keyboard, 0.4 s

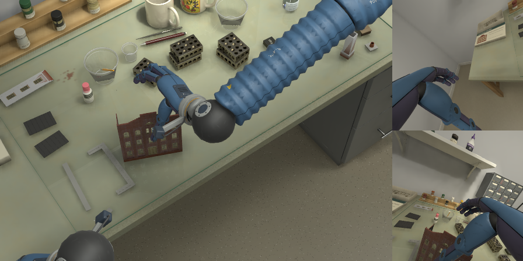R -122 1195 856, -52 83 21, -23 -37 90, 116, tips 15 -27 139, 23 111 142, 6 111 142, -11 112 137. L -273 1148 420, 0 100 0, 99 0 -17, 116, tips 15 27 139, 23 -111 142, 6 -111 142, -10 -112 137. Camera 1410, -1 83 55, 100 1 0

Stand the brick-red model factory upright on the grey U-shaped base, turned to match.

R> a5 f21 s1 e2 j1
